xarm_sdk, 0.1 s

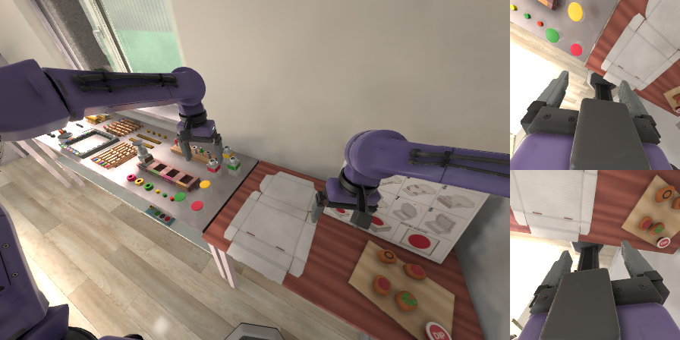R 394 -166 280, 0 0 -100, -1 -100 0, 94. L 543 223 326, 0 0 -100, -1 -100 0, 94. Base. Camera 134 11 666, 73 9 -68, 12 -99 0
right.set_servo_cartesian([393.7, -165.8, 280.4, -180.0, -0.1, -0.7])
right.set_gripper_position(850)
left.set_servo_cartesian([542.6, 223.3, 325.7, 180.0, -0.1, -0.7])
left.set_gripper_position(850)
base.move(0.0, 0.0, 0.0)

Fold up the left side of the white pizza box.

right.set_servo_cartesian([409.9, -159.6, 246.1, -179.1, 0.1, -4.7])
left.set_servo_cartesian([544.6, 193.8, 284.8, 179.2, 0.1, -5.1])
